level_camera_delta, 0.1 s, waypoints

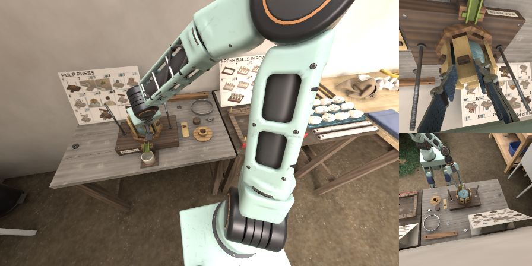R -240 472 443, -32 81 49, -84 0 -55, 35. Base. Camera 668, 0 78 63, 100 0 0

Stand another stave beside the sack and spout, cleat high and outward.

R500500500500500501490 B500500500
